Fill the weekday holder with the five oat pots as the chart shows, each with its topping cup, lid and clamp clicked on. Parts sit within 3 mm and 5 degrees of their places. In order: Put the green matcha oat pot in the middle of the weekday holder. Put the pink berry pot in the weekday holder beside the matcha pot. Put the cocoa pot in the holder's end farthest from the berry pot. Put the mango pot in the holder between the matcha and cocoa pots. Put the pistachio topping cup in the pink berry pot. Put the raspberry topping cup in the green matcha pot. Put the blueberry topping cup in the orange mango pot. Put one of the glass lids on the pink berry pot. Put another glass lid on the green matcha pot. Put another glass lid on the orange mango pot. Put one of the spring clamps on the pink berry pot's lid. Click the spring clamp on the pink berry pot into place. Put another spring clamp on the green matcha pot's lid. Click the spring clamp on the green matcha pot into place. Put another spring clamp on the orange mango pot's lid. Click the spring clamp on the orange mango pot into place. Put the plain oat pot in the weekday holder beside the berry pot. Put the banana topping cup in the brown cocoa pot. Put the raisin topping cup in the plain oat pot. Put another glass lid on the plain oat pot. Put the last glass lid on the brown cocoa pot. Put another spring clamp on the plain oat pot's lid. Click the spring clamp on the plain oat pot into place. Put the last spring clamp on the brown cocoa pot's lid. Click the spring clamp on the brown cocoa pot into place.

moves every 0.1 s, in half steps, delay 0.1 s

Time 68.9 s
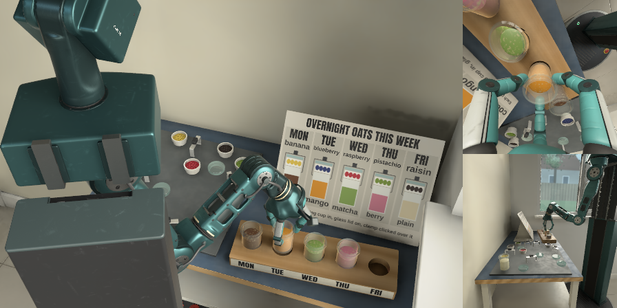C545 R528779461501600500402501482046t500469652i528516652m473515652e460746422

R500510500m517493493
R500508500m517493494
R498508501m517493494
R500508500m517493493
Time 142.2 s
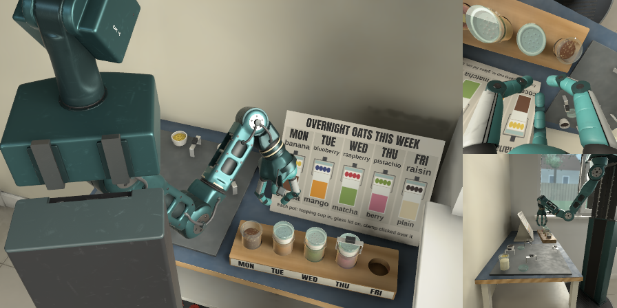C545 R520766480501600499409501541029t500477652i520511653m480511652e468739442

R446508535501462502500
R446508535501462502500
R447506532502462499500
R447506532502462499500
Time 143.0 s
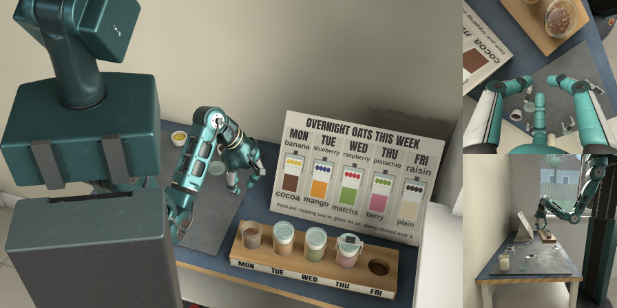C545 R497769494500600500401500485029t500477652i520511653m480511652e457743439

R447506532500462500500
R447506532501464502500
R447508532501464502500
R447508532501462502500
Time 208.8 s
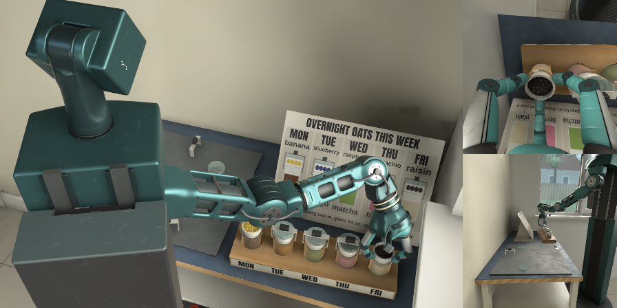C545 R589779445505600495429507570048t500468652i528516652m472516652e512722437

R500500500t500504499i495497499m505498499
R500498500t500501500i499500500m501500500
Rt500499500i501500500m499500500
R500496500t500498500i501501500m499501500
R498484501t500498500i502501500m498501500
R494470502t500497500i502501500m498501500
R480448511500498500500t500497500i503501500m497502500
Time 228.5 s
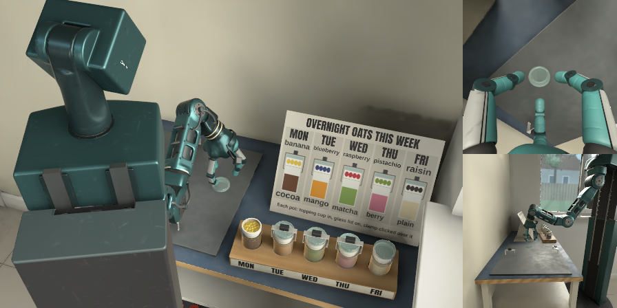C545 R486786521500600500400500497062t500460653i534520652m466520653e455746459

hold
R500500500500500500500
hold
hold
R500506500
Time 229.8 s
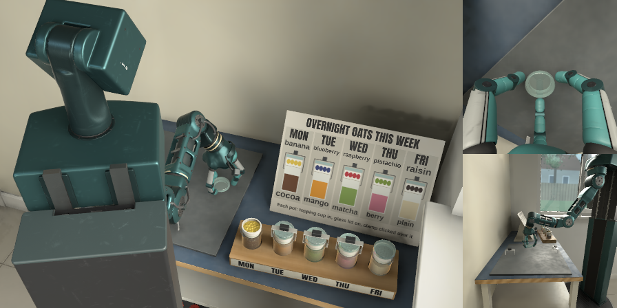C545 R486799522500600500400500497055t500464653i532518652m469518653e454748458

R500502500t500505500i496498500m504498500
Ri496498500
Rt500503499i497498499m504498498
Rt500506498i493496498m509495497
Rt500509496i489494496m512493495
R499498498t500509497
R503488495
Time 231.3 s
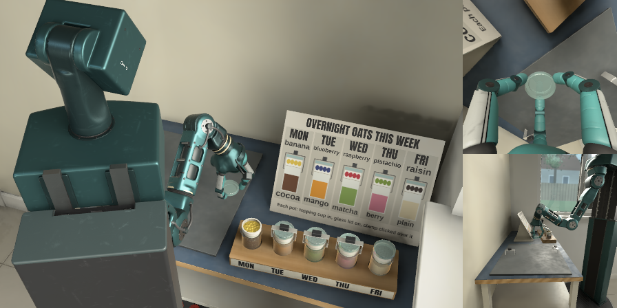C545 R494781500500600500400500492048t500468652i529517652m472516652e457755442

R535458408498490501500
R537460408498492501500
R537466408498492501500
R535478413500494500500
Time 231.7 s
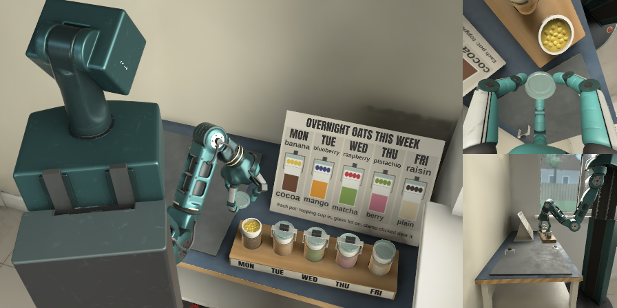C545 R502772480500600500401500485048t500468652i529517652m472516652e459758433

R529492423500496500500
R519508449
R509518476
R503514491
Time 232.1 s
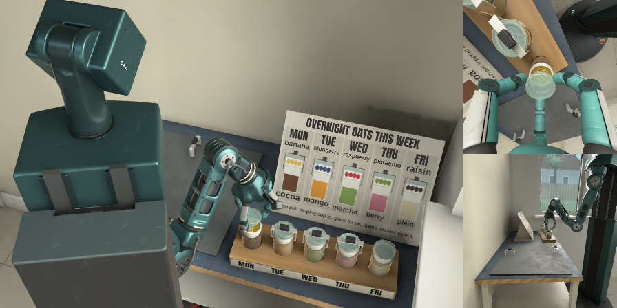C545 R507772466499600501402500482048t500468652i529517652m472516652e458759426

hold
hold
hold
R499502503
R499504504
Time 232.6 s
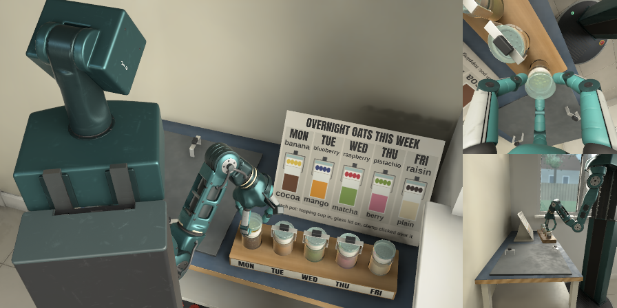C545 R508773465500600500402500482048t500468652i529517652m472516652e458760426

R499508504
R501510502
R500510500
R500508500
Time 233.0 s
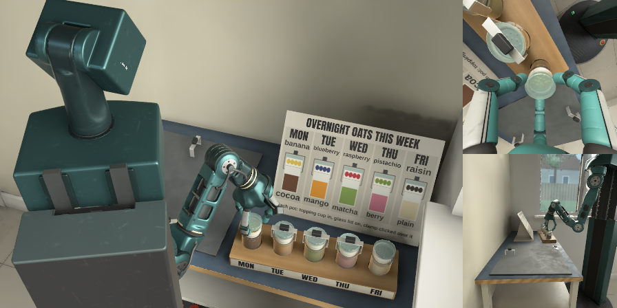C545 R508775466500600500402500482048t500468652i529517652m472516652e457760425

R500508500
R500508500
R500508500
Ri490493496m510494497
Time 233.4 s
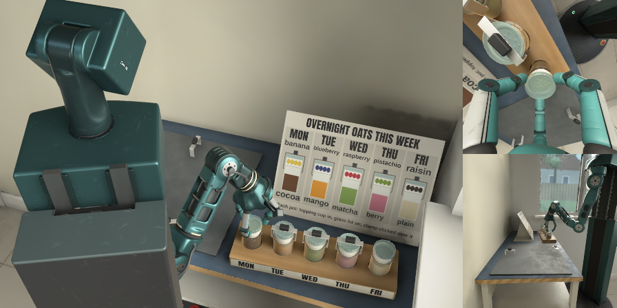C545 R508777466500600500402500482048t500468652i529517652m472516652e456760424

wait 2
R500500500t500506498i492495497m508495497
Rt500502499i497498499m503498499
R500498500t500499500i501500500m499500500
R498496501t500499500m499501500
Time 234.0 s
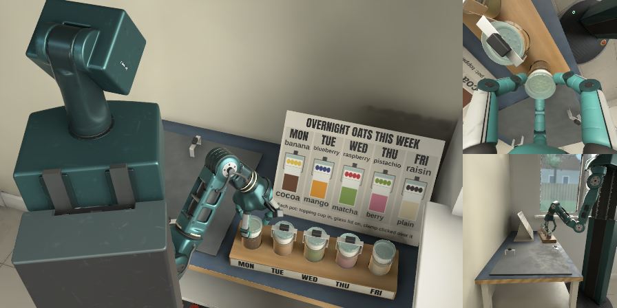C545 R508777466500600500402500482050t500467652i530517652m471517652e456760424

R497484503t500498500i501501500m498501500
R496472512500498500500t500498500i502501500m498501500
R485466539500492500500t500496500i504502500m497502500
R471468566498486501500i503502500m497502500
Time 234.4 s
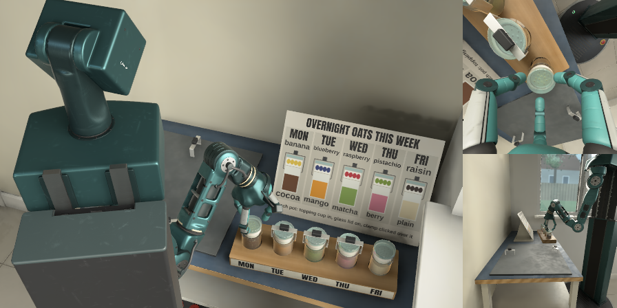C545 R506772469500600500402500480056t500464652i532518652m469518652e458759428

R460482589498478501500t500497500
R457498598500472500500t500503500i498499500m503498500
R455510601500468500500t500509500i493496500m508495500
R455516601501466502500t500512500i490494500m510494500
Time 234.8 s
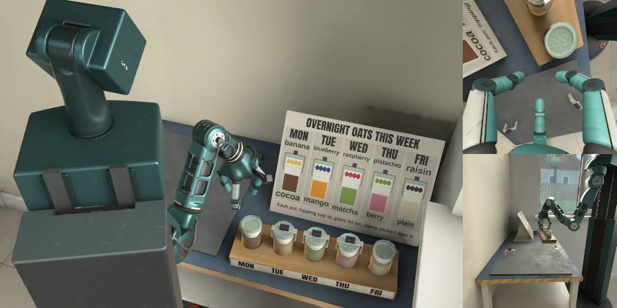C545 R497770490500600499408500461053t500465652i531518652m470517652e458756439

R455520601503464501500t500512500i490494500m510494500
R455522599503464501500t500505500i491495500m504497500
R457522598502462499500t500504500i496498500m504498500
R457520598502460499500t500501500i501500500m501499500
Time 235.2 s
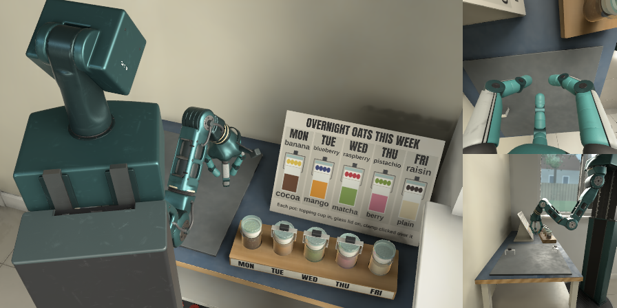C545 R488775511500600498422499438032t500476652i521512652m479512653e456753448

R457520598503460501500t500508498i493496497m510494496
R457520598503462501500t500501500i498499500m501499500
R457522600503464501500t500505498i493496497m507496497
R455522601504464501500t500497501i502501502m497502502
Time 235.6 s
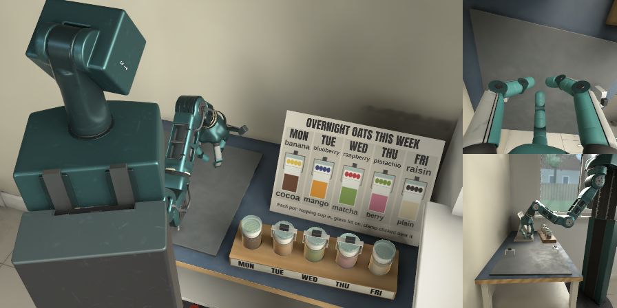C545 R478779533500600498442499418023t500480651i517510651m484509651e455746459

R457522600504466499500
R457520600502468499500
R458520598503472501500
R462520588504478501500
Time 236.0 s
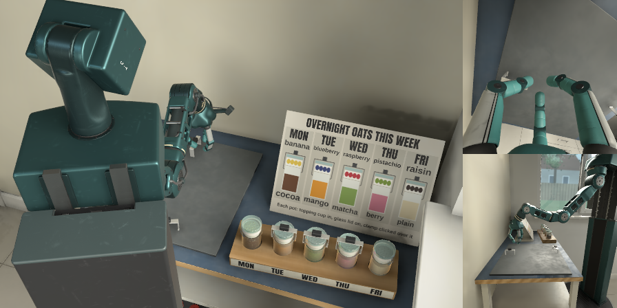C545 R468784554501600498463499407027t500478652i519511653m481511653e453734474

R473516566504486501500
R484508541503492501500
R495504518
hold
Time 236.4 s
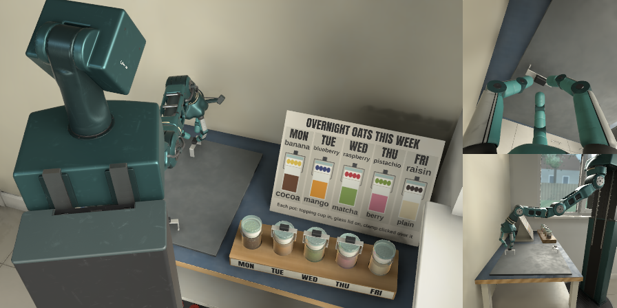C545 R464786564500600499470499405027t500478652i519511653m481511653e452724482

hold
hold
hold
hold
R500510500
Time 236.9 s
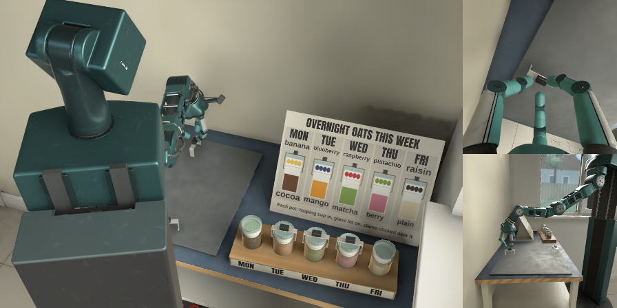C545 R464786564500600500470500405027t500478652i519511653m481511653e452724482

R499518498502500499500
R500522500
R500522500
R500512500
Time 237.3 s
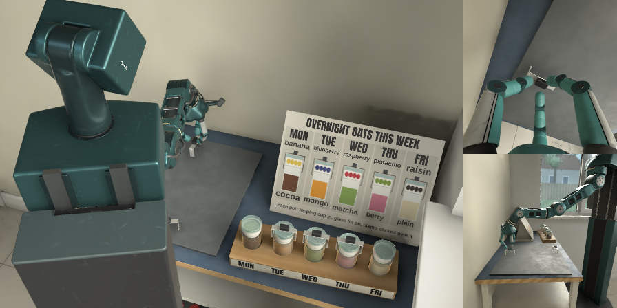C545 R464790564500600500470500405027t500478652i519511653m481511653e452724482

hold
R500500500
Rt500502500i497498500m503498500
Rt500505500i495497500m505497500
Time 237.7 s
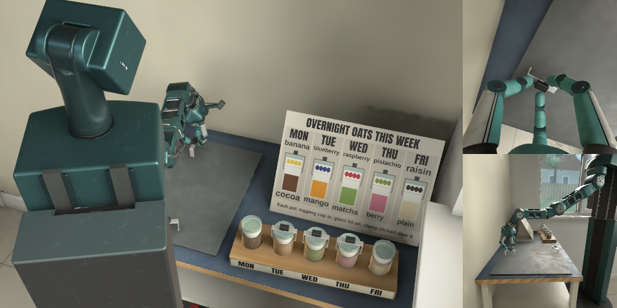C545 R464791564500600500470500405027t500478652i519511653m481511653e452724482

hold
Rt500505500i495497500m505497500
Rt500505500i496498500
Rt500501499i497498498m503498498
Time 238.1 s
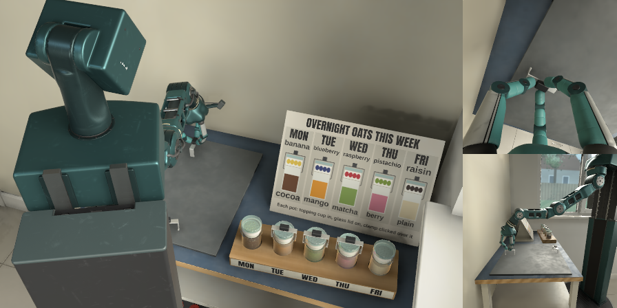C545 R464791564500600500470501405016t500484652i515508653m486508653e452724482

Rt500503498i493496496m507496496
hold
hold
hold
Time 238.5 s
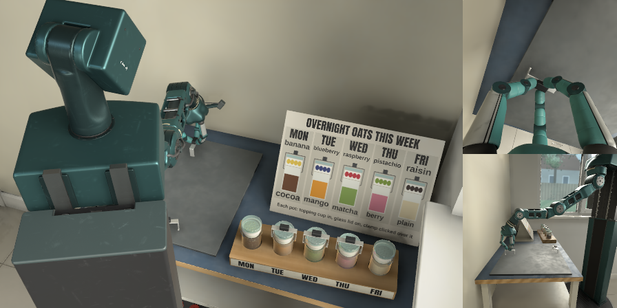C545 R464791564500600500470500405014t500485652i514508653m487508652e452724482

R506490492500502500500
R515480480500504500500
R532474458500508500500
R546470434500512500500
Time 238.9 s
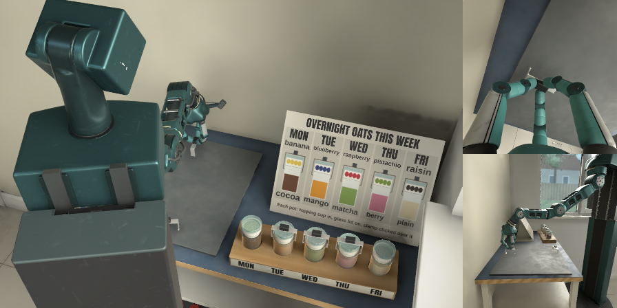C545 R466788561501600501468501405014t500485652i514508653m487508652e453731477

R553470419498514501500
R560472415498518501500
R562474412498522501500
R562476412498524501500
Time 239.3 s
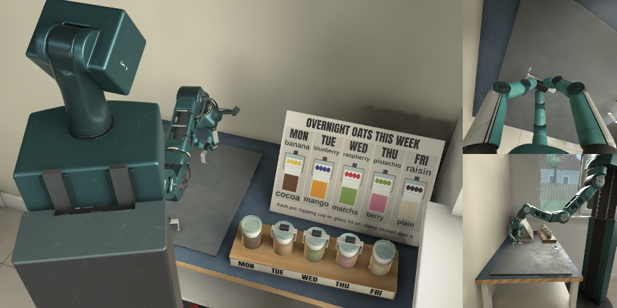C545 R478782544500600501457501410014t500485652i514508653m487508652e457743464

R562476412498526501500
R564478412498528501500
R564478414497530499500
R566478413497530499500
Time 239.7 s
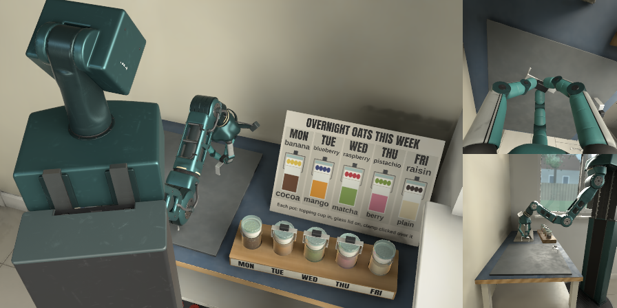C545 R492777525500600501440501420014t500485652i514508653m487508652e461749453

R569478414498532501500
R571478416498534501500
R572478419498534501500
R574480423498534501500
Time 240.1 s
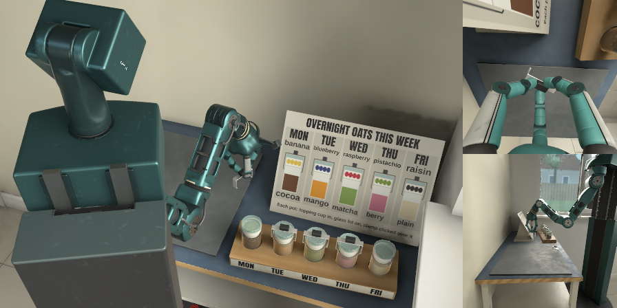C545 R506772506500600501423501437014t500485652i514508653m487508652e466751447

R576478424498534501500
R579478426498534501500
R580478430497534499500
R583478431497534499500
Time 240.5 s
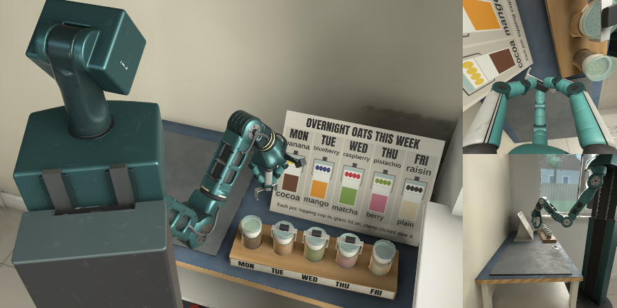C545 R523768490500600501409500458014t500485652i514508653m487508652e474750443

R583478433500534500500
R586478434500532500500
R589478437497532499500
R590478441497532499500
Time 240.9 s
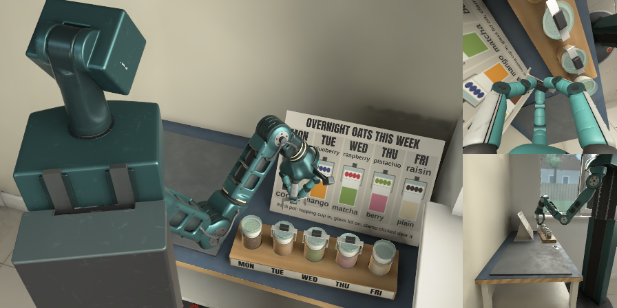C545 R541763476499600500402499482014t500485652i514508653m487508652e485746441

R591478443499530498500
R591480443499528498500
R591484443500526500500
R593486442499524498500
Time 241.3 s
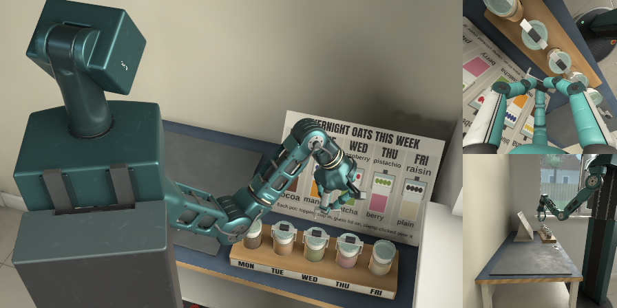C545 R561759463499600500400499504014t500485652i514508653m487508652e498738438

R593490442499522498500
R591496443499520498500
R586506447499516498500
R575518454501514497500
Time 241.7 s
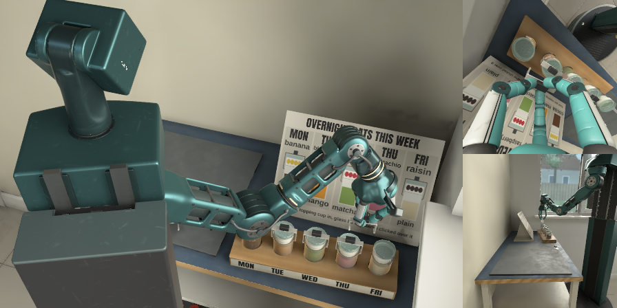C545 R581757450499600500402499520014t500485652i514508653m487508652e510727434

R549526469501508497500
R523526486
R506518498499500498500
R501506502
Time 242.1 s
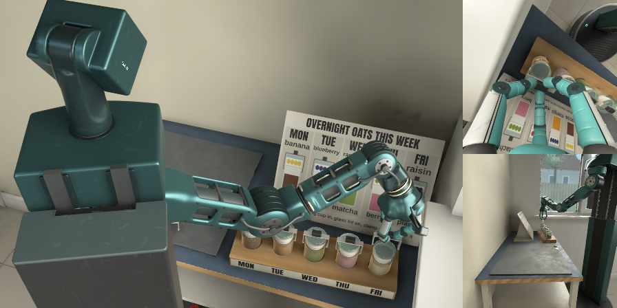C545 R590762445499600500403499525014t500485652i514508653m487508652e513724431

hold
hold
hold
R498504501500502500500
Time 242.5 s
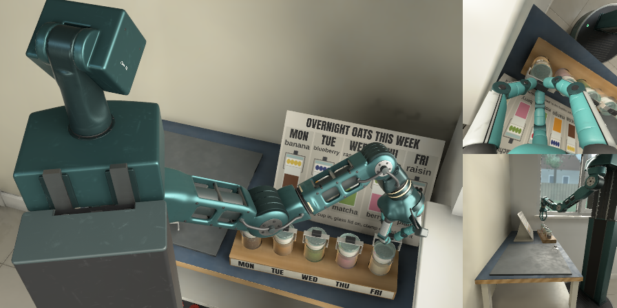C545 R590763445500600500403500525014t500485652i514508653m487508652e513724431

R498508501500504500500
R498510501
R500510500
R499510498
